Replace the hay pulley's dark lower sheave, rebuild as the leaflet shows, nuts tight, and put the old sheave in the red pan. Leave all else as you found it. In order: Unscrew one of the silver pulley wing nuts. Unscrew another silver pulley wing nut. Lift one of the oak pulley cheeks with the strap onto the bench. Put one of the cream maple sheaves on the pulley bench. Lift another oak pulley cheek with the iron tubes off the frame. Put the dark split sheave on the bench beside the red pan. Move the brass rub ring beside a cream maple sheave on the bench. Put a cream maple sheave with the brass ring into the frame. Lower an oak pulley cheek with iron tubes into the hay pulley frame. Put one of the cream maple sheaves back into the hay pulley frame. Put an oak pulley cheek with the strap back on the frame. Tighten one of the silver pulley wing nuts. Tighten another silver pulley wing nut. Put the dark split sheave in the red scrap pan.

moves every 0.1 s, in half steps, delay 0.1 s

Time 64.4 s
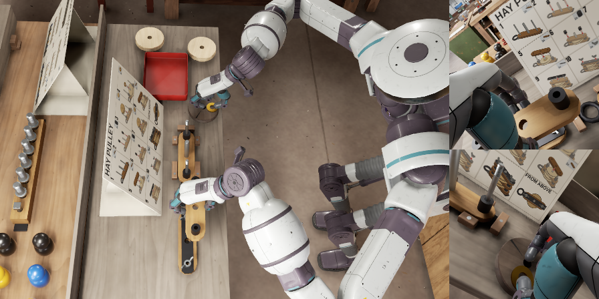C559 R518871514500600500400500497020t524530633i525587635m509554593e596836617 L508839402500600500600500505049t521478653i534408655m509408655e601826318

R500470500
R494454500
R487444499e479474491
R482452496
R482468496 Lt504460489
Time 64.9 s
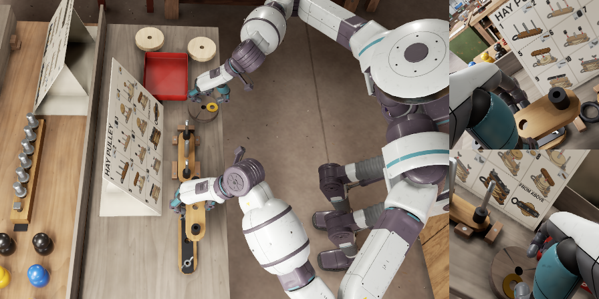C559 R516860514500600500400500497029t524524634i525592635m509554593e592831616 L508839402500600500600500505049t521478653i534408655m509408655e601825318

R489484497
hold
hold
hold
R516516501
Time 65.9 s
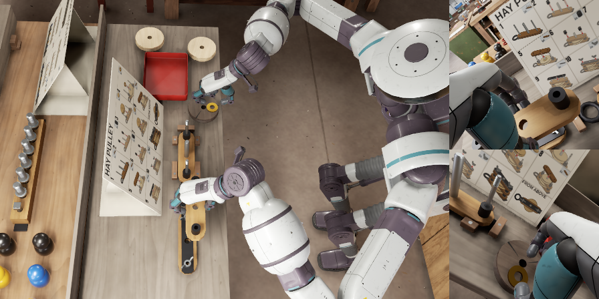C559 R522867514500600500400500497029t524524634i525593635m509554593e596834618 L508839402500600500600500505049t522478653i534408655m509408655e601826318

R500528500
R500520500
R500512500
hold
hold
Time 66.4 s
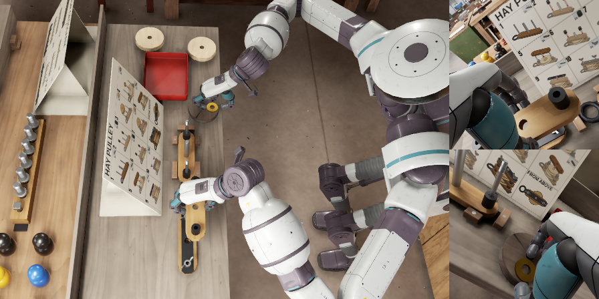C559 R522872514500600500400500497029t524524634i525593635m509554593e597835619 L508839402500600500600500505049t522478653i534408655m509408655e601826318

Rt500501500i500499500
Rt500505500i500495500
Rt500508500i501492500
Rt500510500i501490500
Rt500510500i501489500
Ri501489500
Rt500505500i501495500
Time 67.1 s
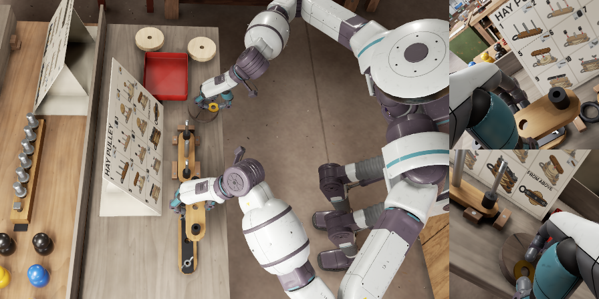C559 R522872514500600500400500497011t524536634i526580636m509554593e597835619 L508839402500600500600500505049t522478653i534408655m509408655e601826318

Rt500504500i501496500
Rt500498499
Rt500496499i500495499m500500499
Rt500500498i500494497m500499496
hold
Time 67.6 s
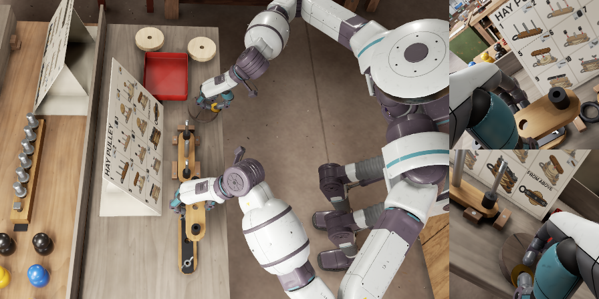C559 R522872514500600500400500497006t524537633i527573635m509554592e597835619 L508839402500600500600500505049t522478653i534408655m509408655e601826318

Rt500503499m500500496
Rt500503500i500499500m500500496
Rt500502501i499505502m500501504
Rt500500501i499504502
Rt500502501i499504502m500500503
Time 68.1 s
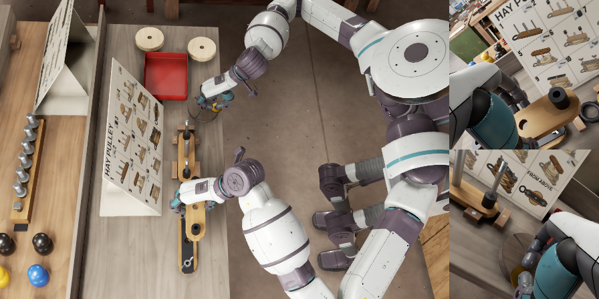C559 R522872514500600500400500497001t524541632i527572634m509554589e597835619 L508839402500600500600500505049t522478653i534408655m509408655e601826318

Rm500500502
hold
hold
R500494500
R500490500
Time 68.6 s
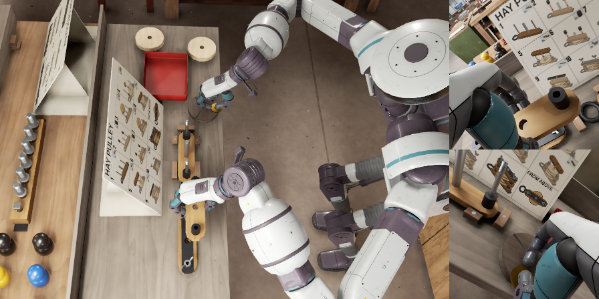C559 R522871514500600500400500497001t524543633i527574636m509554593e597835619 L508839402500600500600500505049t522478653i534408655m509408655e601826318

R501486499
R503486500t500498500i500502500
R503490500t500495500i500505500 Lt505460488m498521492
R506496500t500491500i499508499
R506498500501500501500t500489502i499510500
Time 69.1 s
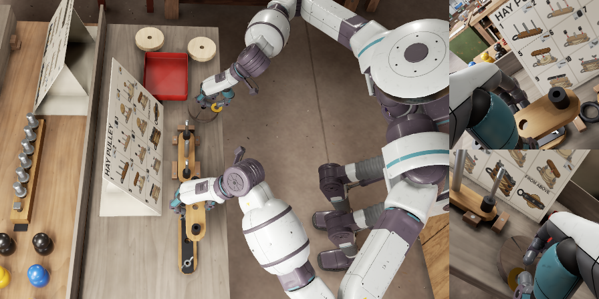C559 R522868514500600500400500497008t524538633i526579635m509554593e597834619 L508839402500600500600500505049t523478653i534408655m508408654e601826318

R506500500500500503500t500489502i499511500
R506500500t500489501i499511500
R506500500
R506498500t500496499
R506498500500500503500t500499499i499501500 Lt502460488m500520493
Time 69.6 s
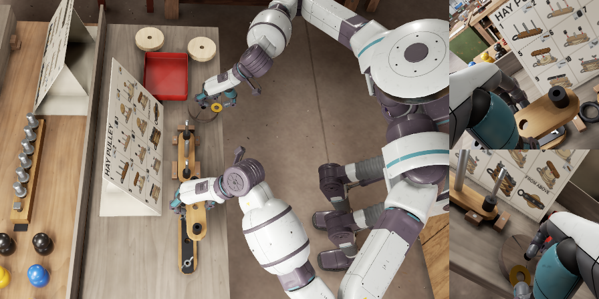C559 R524868514499600500400499497029t524524634i525593635m509554593e598834619 L508839402500600500600500505049t523478653i534408655m508409654e601826318

R504498501
R507500501
R507500501
R506500500500500503500
hold
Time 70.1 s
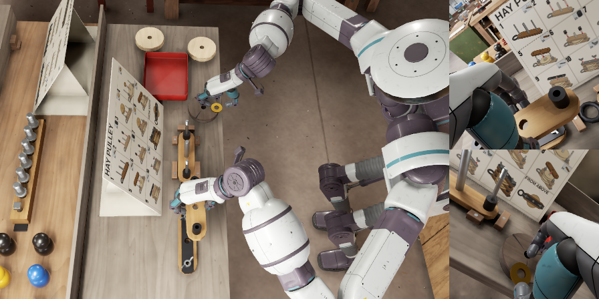C559 R525868514496600500400496497029t524524634i524593635m509554593e599834620 L508839402500600500600500505049t523478653i534408655m508408654e601826318

R501500501500500500500
hold
R500498500
Lt501460488i499520496
hold
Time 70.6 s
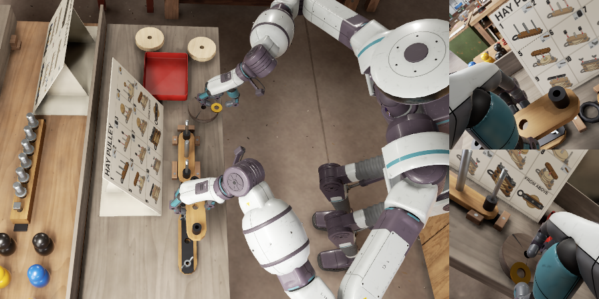C559 R525868514496600500400496497029t524524634i524593635m509554593e599834620 L508839402500600500600500505049t523478653i534408655m508408654e601826318

R500502500
R501512499
R501522499
R500520500
R500516500
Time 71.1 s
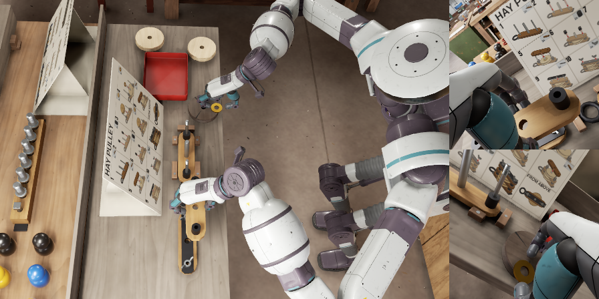C559 R525871514496600500400496497029t524524634i524593635m509554593e599836620 L508839402500600500600500505049t522478653i534408655m508408654e601826318

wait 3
R500502500
hold
R500502500
hold
hold
Rt500503499i501497500
Rt500506499i501493500
Rt500509500i501490500
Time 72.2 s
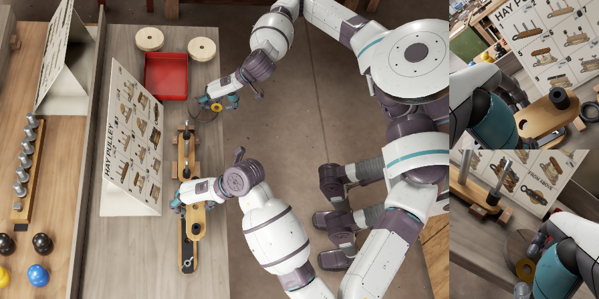C559 R525873514496600500400496497027t524525633i525591635m509554593e600836620 L508839402500600500600500505049t522478653i534408655m508408654e601826318

Rt500511500i501489500
Ri501492501
Rt500499500i500500501
Rt500497498i500498498m500500499
Rt501499498i501496497m500499496
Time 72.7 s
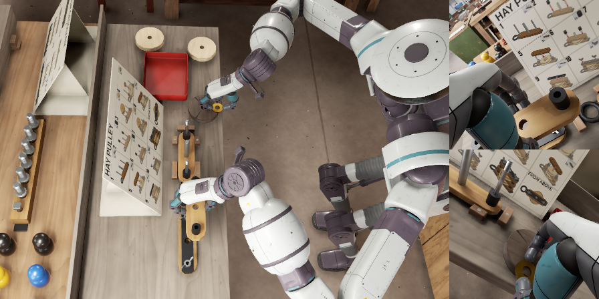C559 R525872514496600500400496497017t524532634i526584636m509554593e600836620 L508839402500600500600500505049t522478653i534408655m508408654e601826318

Rt500499499i500498499
Rt500503500i500497500m500500496
Ri500496500m500500496
Rt500504499i501495499m500500496
Ri501494498m500500496
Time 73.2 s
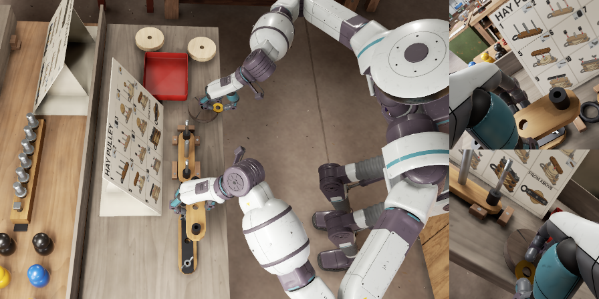C559 R525873514496600500400496497017t524531634i526582635m509554587e600836620 L508839402500600500600500505049t522478653i534408655m508408654e601826318

R497502500t500504498m500500496
R494500500m500500496
R489498500m500500496
R483498500
R477496501m500501498
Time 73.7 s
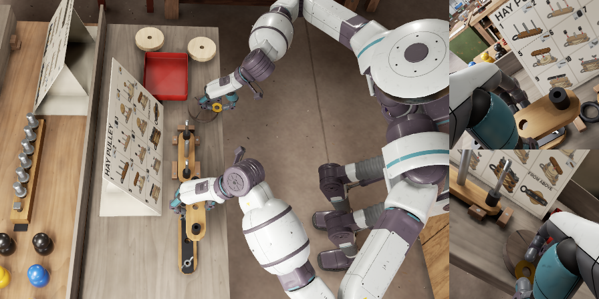C559 R524872514496600500400496497016t524531634i526583635m509554581e599836619 L508839402500600500600500505049t522478653i534408655m508408654e601826318

R475492501
R475488503
R476486505m500501499
R482490505
R492494503
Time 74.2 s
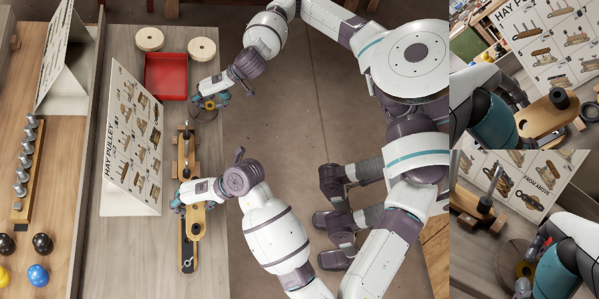C559 R517870515497600500400497497017t524531634i526583635m509555579e596836618 L508839402500600500600500505049t522478653i534408655m508408654e601826318

R499498501
hold
hold
R493482510500502500500
R482462524500504500500
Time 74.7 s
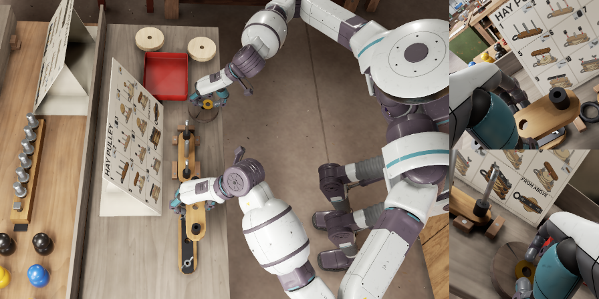C559 R516868516496600500400496498017t524531634i526583635m509555578e596835618 L508839402500600500600500505049t522478653i534408655m508408654e601826318

R464458549500506500500
R448466569500506500500e517468519
R438480582500508500500
R434494589500508500500
R434500589500508500500
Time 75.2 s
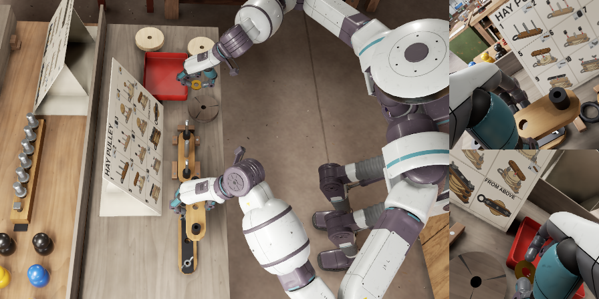C559 R502861534497600500400497504017t524531634i526583635m509555578e600828623 L508839402500600500600500505049t522478653i534408655m508408654e601825318

R434500589499508501500
R433500588500508503500
R434500589501510501500
R434500589501510501500
R434500589500508503500
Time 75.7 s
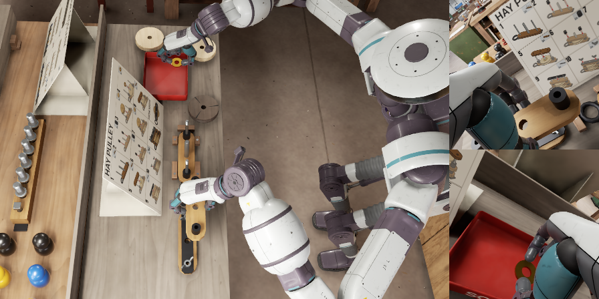C559 R483861559497600500401497512017t524531634i526583635m509555578e602827624 L508839402500600500600500505049t522478653i534408655m508408654e601825318

R434502589500508503500
R433500588501508501500
R434502586501508501500
R434502586500508503500
R437510584500508503500e477496486
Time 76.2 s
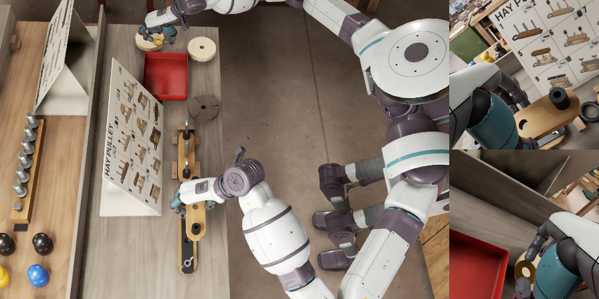C559 R465861584497600500402498519017t524531634i526583635m509555578e598827621 L508839402500600500600500505049t522478653i534408655m508408654e601825318

R442518575503508503500
R460534550
R478540529
R490528510
hold
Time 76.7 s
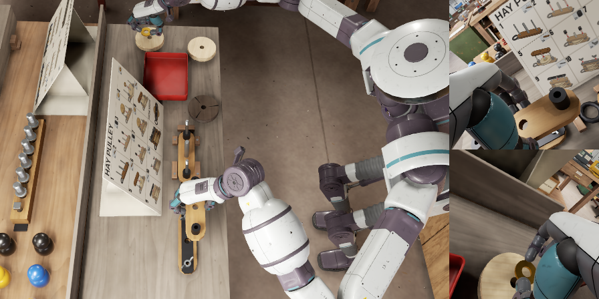C559 R456869596497600501403497523017t524531634i526583635m509555578e594828618 L508839402500600500600500505049t522478653i534408655m508408654e601825318

hold
hold
R511508494 Lt503460488i498520495m500520494
R520514488
R518516490
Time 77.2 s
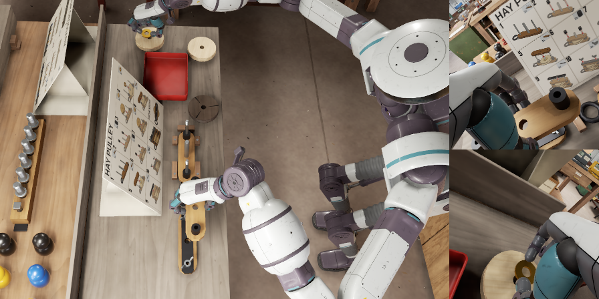C559 R458870595496600501403496523017t524531634i526583635m509555578e596829619 L508839402500600500600500505049t522478653i535408655m509408655e601825318

R511512494
R506508497499500499500
hold
hold
hold
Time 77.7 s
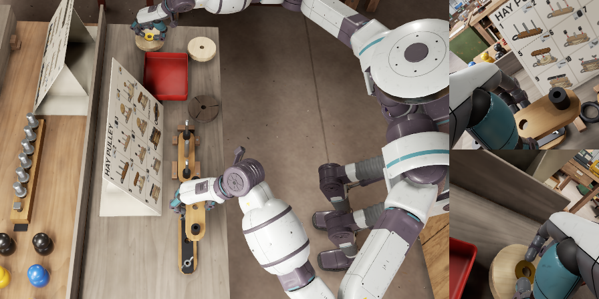C559 R459872594497600501403497523017t525532634i526583635m509555578e597829620 L508839402500600500600500505049t522478653i535408655m510408655e601825318

R500502500
R500504500t500502499i501495499
Rt500501500i500498500
Rt500499500i500501500
hold
Rt500498500i500502500
hold
Rt500496500i499504500
Rt500491502i499509500m500499504
Rt500491502i499510500m500500507
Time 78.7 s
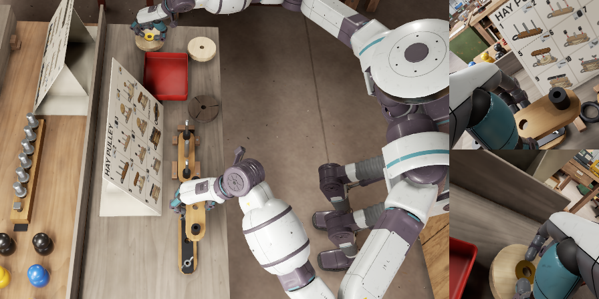C559 R459872594497600501403497523021t524529633i525585635m509555578e597829620 L508839402500600500600500505049t522478653i535408655m510408655e601825318

Rt500492500i499509500m500500507
Ri500502500m500500508 Lt504460488
R500494500i500498500m500500507
R500480500i500497500m500499506
R504456498499500499500t500503500
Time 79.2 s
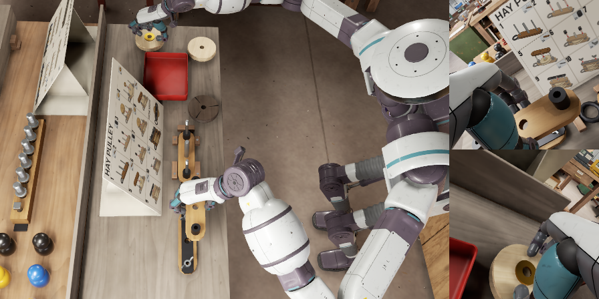C559 R459871594497600501403497523034t524520633i525593635m509555590e596829620 L508839402500600500600500505049t522478653i535408655m510408655e601825318

R507440496498500496500t500504500
R506440494t500504500m500500501
R504454496500500497500
R501474499500500497500
R500492500
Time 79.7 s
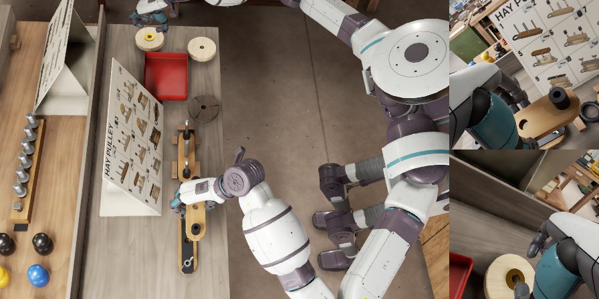C559 R461858593499600500403499523028t525524633i525592635m509554593e595825620 L508839402500600500600500505049t522478653i535408655m510408655e601825318

hold
hold
hold
Rt500498505i500504507m499500505
Rt500488515i502516517m499503525
Rt501474519i504529518m498529550
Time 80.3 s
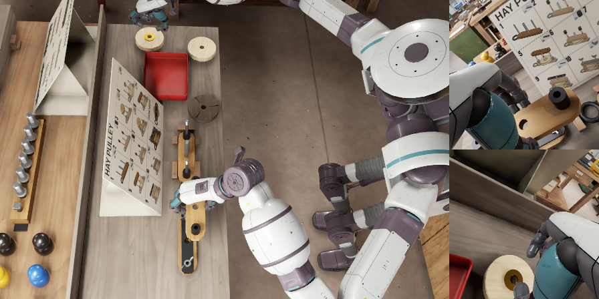C559 R461858593500600500403500523034t525521640i524598644m508553601e595825620 L508839402500600500600500505049t522478653i535408655m510408655e601825318

Rt498469513i508527511m500567553
Rt498476504i507519502m501564534
Rt497488499i505508499m503543511
Rt498494499i502504499m502521500 Lt505460488m498520493
hold
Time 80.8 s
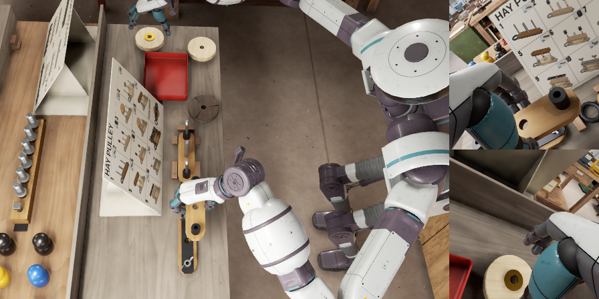C559 R461858593500600500403500523118t522488652i533629654m509624655e595825620 L508839402500600500600500505049t522478653i535408655m509408655e601825318

hold
R500514500
R500532500
R499546501
R499548501
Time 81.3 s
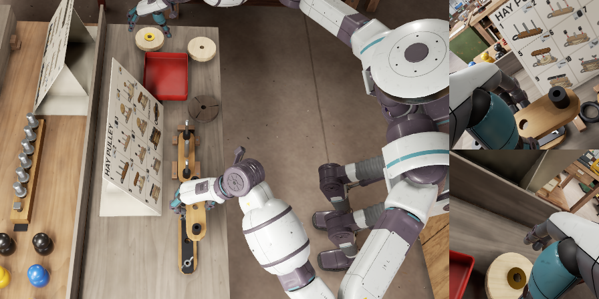C559 R460864593500600500403500523119t521486652i533630654m509630654e595827620 L508839402500600500600500505049t523478653i534408655m508408654e601825318

R501544501
R501534501
R500520500
R500506500
hold
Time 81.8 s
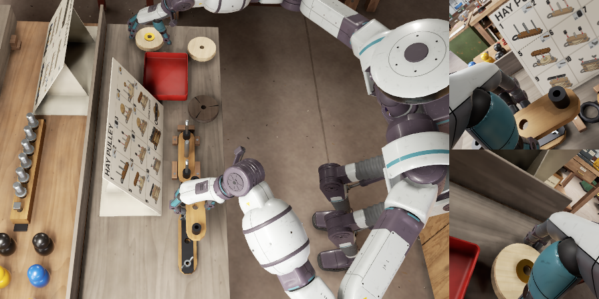C559 R460871593500600500403500523119t521486652i533630654m509630654e596829619 L508839402500600500600500505049t523478653i534408655m508408654e601825318

Rt500501500i500495501m500498500
R500500500t500504501i500492501m500494500
Rt500508501i500489501m500491500
Rt500510501i500490500m500489500
Rt500511500i500502500m500489500
Rt500501500m500489500 Lt503460488m500520494
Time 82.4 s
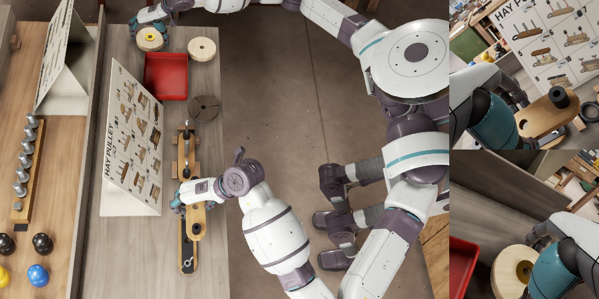C559 R460871593500600500403500523104t521494653i533618655m509620654e596829620 L508839402500600500600500505049t523478653i534408655m508408654e601825318

Rt500515502i500492501m500494500
Rt500531502i499481501m500487500
Rt501547500i499476501m500482499
Rm500480499
Rt502544499i499479501m500478499
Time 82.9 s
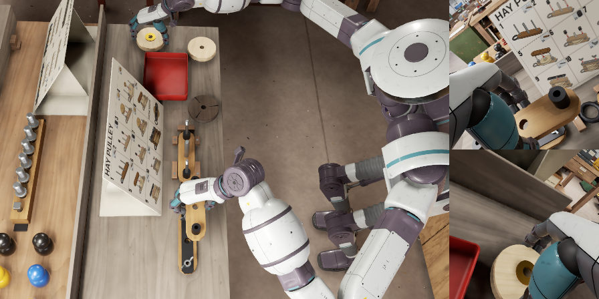C559 R460871593500600500403500523100t521497654i534617655m509619654e596829620 L508839402500600500600500505049t523478653i535408655m509408655e601825318

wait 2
R500480500
R501460499
R504436493
R511424483
R524434457500498500500
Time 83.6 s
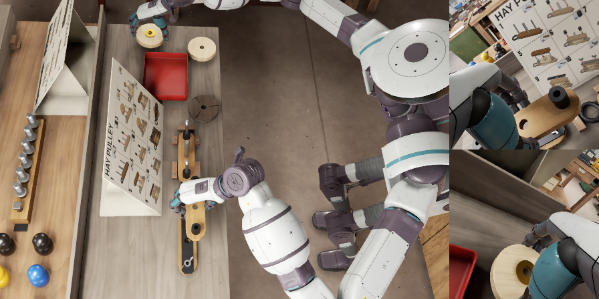C559 R461862592500600500403500523100t521497654i534617655m509619654e595825620 L508839402500600500600500505049t523478653i535408655m509408655e601825318

R537456433500494500500
R545472415501494499500
R550476407501494499500
R553478404499494499500
R553478404499494499500
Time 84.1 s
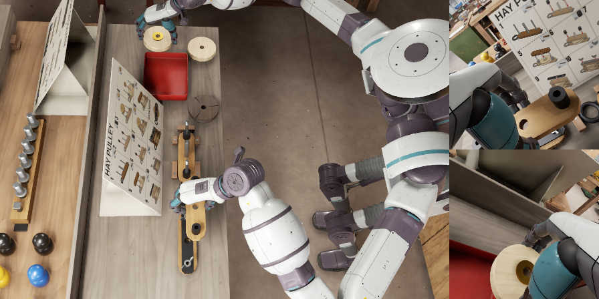C559 R472851571499600501402499519100t521497654i534617655m509619654e597824621 L508839402500600500600500505049t523478653i535408655m509408655e601825318

R551478403500492497500
R551478403500492497500
R551478403499494499500
R551478403499494499500e474494484
R544478401500494497500 Lt502460488
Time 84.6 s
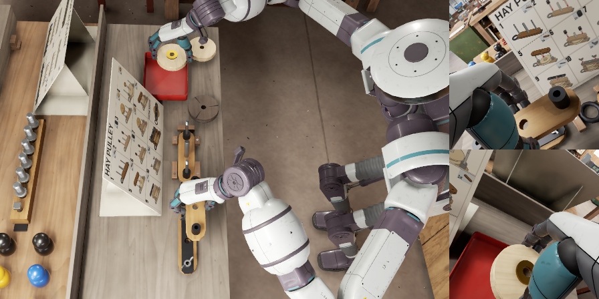C559 R486845545499600500401499513100t521497654i534617655m509619654e592823618 L508839402500600500600500505049t523478653i535408655m509408655e601826318

R537478397500494497500
R526478395499494499500
R517478392500492500500
R513480391501492499500
R513482391500494497500
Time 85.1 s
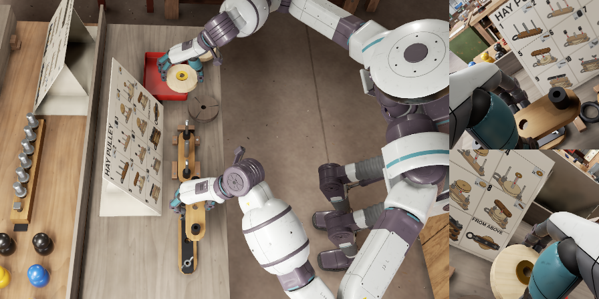C559 R494840517499600500400499507100t521497654i534617655m509619654e577824605 L508839402500600500600500505049t522478653i535408655m509408655e601826318

R510486391499494499500
R510492391500494500500t503543498i498478500
R513496391500494500500
R513496391500494500500
R513498394500494500500
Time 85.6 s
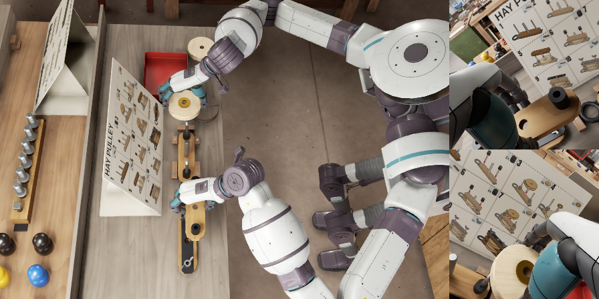C559 R497837487500600500400500502100t522498653i534617655m509619654e561823585 L508839402500600500600500505049t522478653i535408655m509408655e601826318

R512498398499494501500
R509504418499494501500
R507512440
R503518467
R502522486
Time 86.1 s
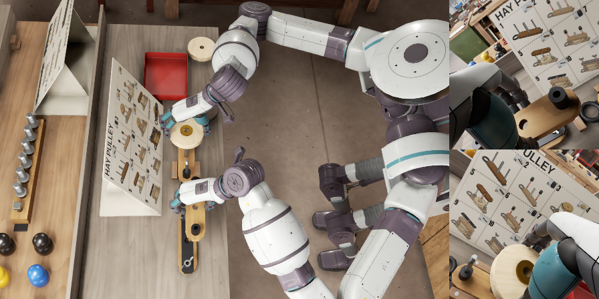C559 R499839464500600500400500497100t522498653i534617655m509619654e553824570 L508839402500600500600500505049t522478653i535408655m509408655e601826318

R501514499
R501504501
hold
hold
R500500500
R500502500
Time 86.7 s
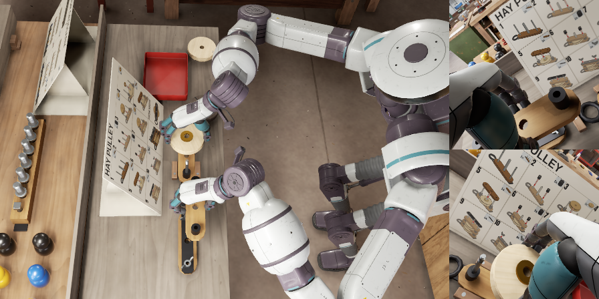C559 R500842463500600500400500497100t522498653i534617655m509619654e553825570 L508839402500600500600500505049t522478653i535408655m509408655e601826318

R501504501
R501506501
R500506500
R500508500
R500508500
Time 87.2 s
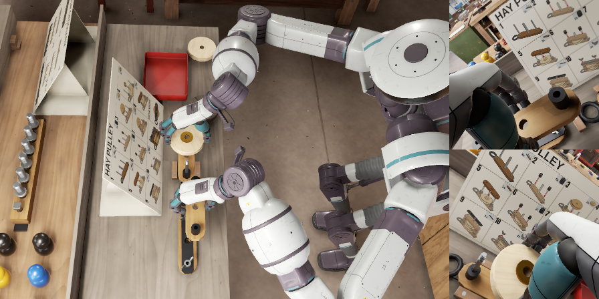C559 R500844463500600500400500497100t522498653i534617655m509619654e554826570 L508839402500600500600500505049t522478653i535408655m509408655e601826318

R500506500
R501502499
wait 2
Rt501543499
R501500501
R501504501 Lt504460488i497520495
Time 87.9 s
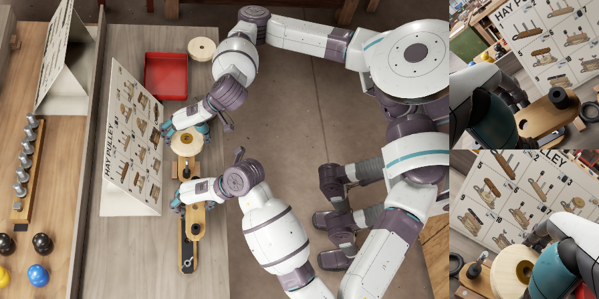C559 R500845463500600500400500497100t522498653i534617655m509619654e554827570 L508839402500600500600500505049t522478653i535408655m509408655e601826318

R501508499
R501514499
R500518500
R500518500e504516498
R501518501
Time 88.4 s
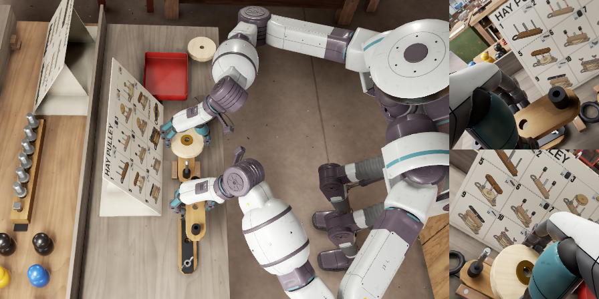C559 R500849463500600500400500497100t521497653i534617655m509619654e555829571 L508839402500600500600500505049t522478653i534408655m509408655e601826318

R501526501
R500540500
R500550500
R500554500
R501550499
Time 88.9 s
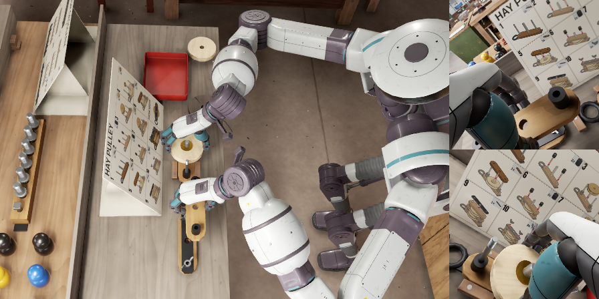C559 R500859463500600500400500497100t521497653i534617655m509619654e557835572 L508839402500600500600500505049t522478653i534408655m509408655e601825318

R501544499t501533500i498483501m500484499
R501526501t500511501i499494501m500494500
R501512501t500499500i500501500m500500501
Rm500501500
Ri500501500
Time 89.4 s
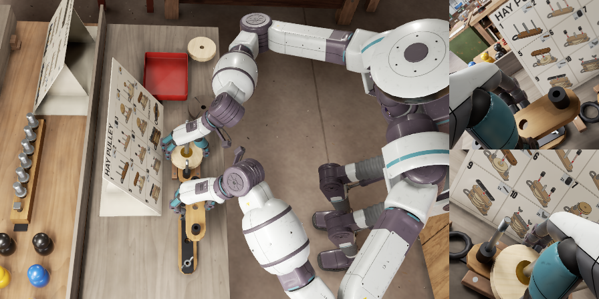C559 R500867463500600500400500497105t521495653i534619654m509621654e558838573 L508839402500600500600500505049t522478653i534408655m509408655e601825318

Rt500500501m500501500
R500498500t500498500i500503500m500502500
R500478500t501495500i500504501m500507500
R500458500t501491498i500511499m500510500
R500444500t500493499i500508499m500507500
R502442504t500497499
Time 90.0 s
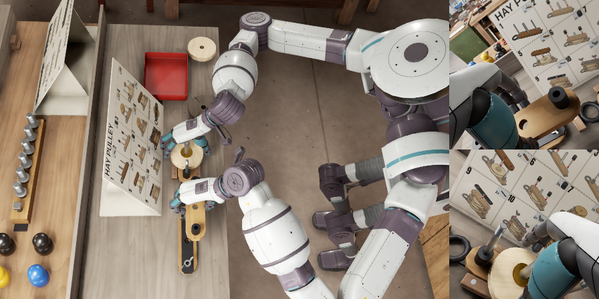C559 R500861463500600500400500497119t522487652i534628654m509629655e557834572 L508839402500600500600500505049t522478653i534408655m509408655e601825318

R503460520e502486513
R507484542501502499500e515498531 L500498503
R509492572500506500500 L498498523
R509488595500506500500 L495496545
R510490606500506500500 L492498572
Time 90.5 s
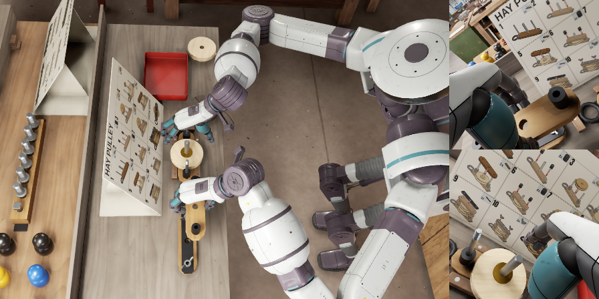C559 R501853475499600500400499500119t522486652i534630654m509630654e562831584 L508839404500600500600500505049t522478653i534408655m509408655e598826320

R510490606500506500500 L488498591
R508492604501506499500 L487498601e424504565
R508494604500506497500 L487498604e425500570
R510500606499508499500 L488496605e427504577
R510504606500508500500 L488496605e431502578
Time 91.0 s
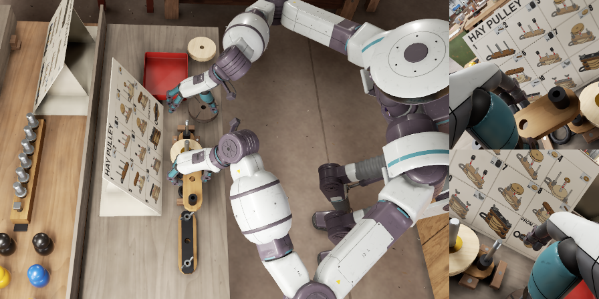C559 R504851504500600500400500505119t522486652i534630654m509630654e579828606 L505839430500600500600500505049t522478653i534408655m509408655e578828338

R510508606500506500500 L487498604e437498578
R510508606500506500500 L487498601e441500582
R510508606500506500500 L489498592e449498576
R510508603500506500500 L491500579e461496565
R510508603500508500500 L493506554
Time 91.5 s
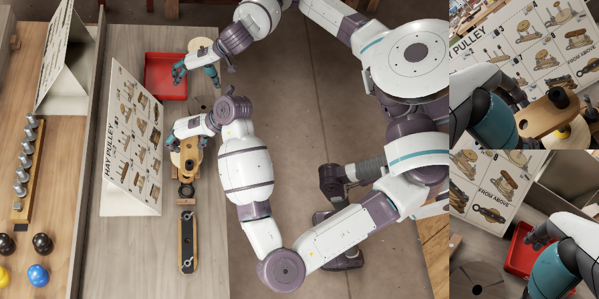C559 R506854533500600500401500511119t522486652i534630654m509630654e601824624 L501839457500600500600500505049t522478653i534408655m509408655e563828359

R508508604500508500500 L498512528
R508508604500506500500 L502510510
R511508604500506500500
R511508604500508500500 L500498500
R510510603500508500500
